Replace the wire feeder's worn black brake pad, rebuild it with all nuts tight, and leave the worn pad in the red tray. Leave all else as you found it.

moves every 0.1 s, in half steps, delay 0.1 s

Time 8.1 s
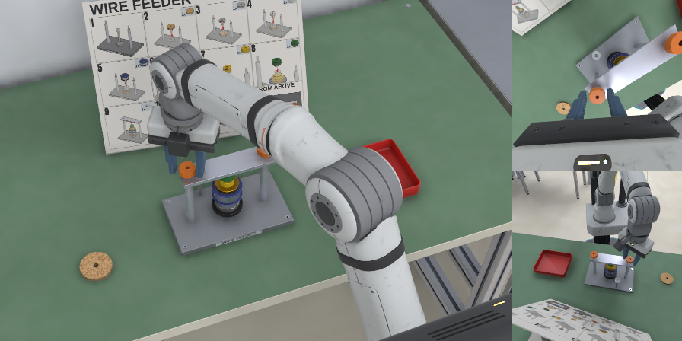C549 R473773485501600500596499472037e533699416

R502500501502626501500
R502500501502624501500
R500500500500624500500
R498500499500624500500
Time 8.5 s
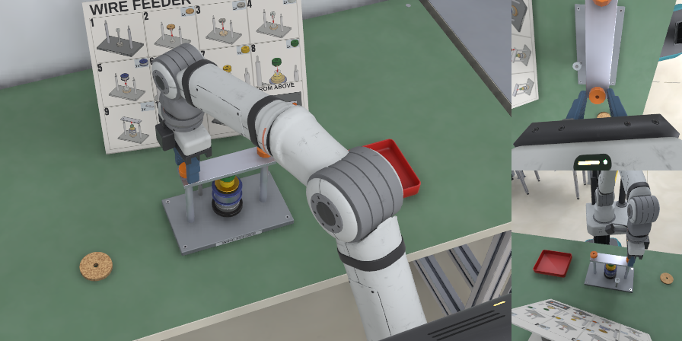C549 R473773485500600500538500407037e533699416

R500500500500624500500
R501498498500616500500
R500500500500576500500
R500500500
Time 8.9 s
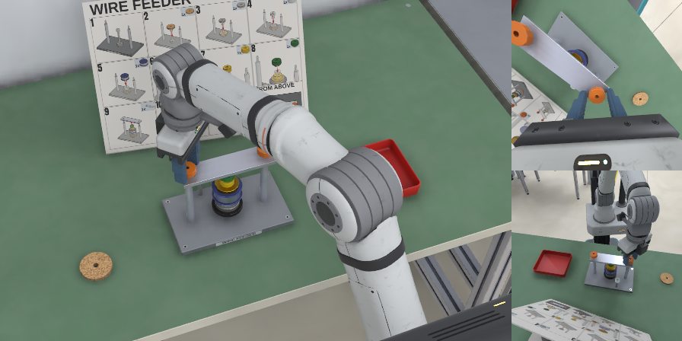C549 R473773485500600500453500412037e533699416

hold
R501498498500500500500
hold
R500500500
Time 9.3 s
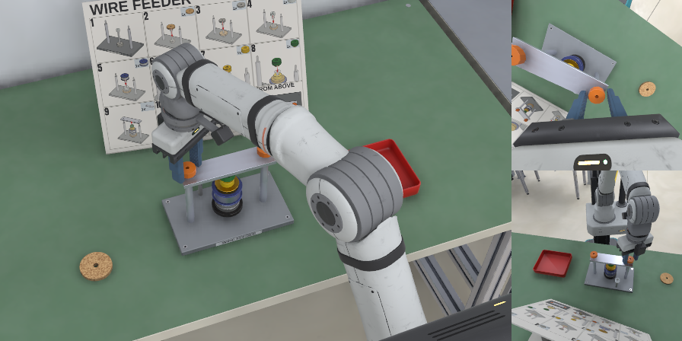C549 R473773485500600500442500419037e533699416

R500500500500492500481
R500500500500450500500
R500498500500404500500
R500498500500380500500
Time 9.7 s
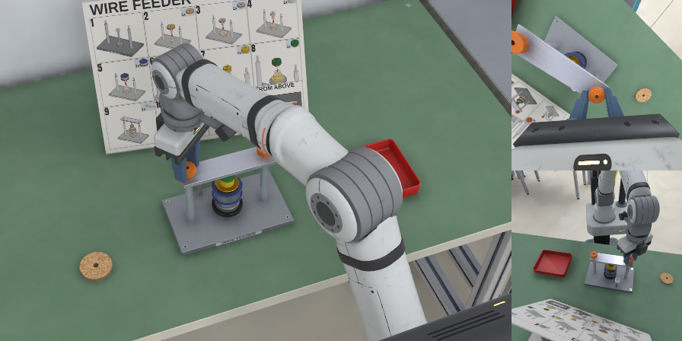C549 R473773485500600500453500411030e533699416

R500498500500376500500
R502498501500376500500
R502498501500376500500
R502498501500376500500
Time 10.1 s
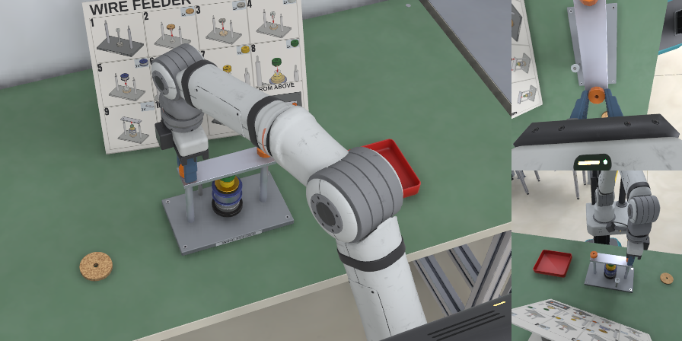C549 R473773485500600500548500412029e533699416

R501496503500374500500
R501496503500374500500
R501496503500376500500
R499496502500376500500
